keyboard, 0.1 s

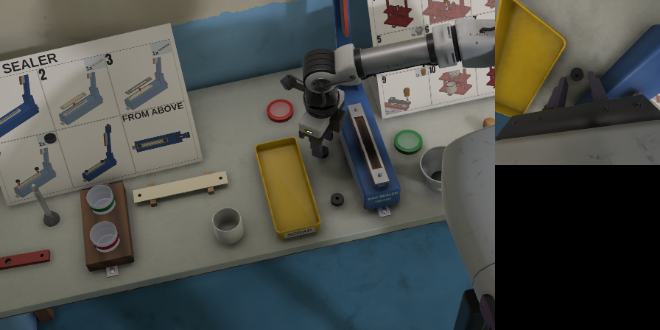R 14 1346 1043, -2 100 2, 49 -1 87, 39. Camera 1384, -8 80 59, 99 10 0

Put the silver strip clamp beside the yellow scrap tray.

> d2 r12 s1 i2 e4 j1
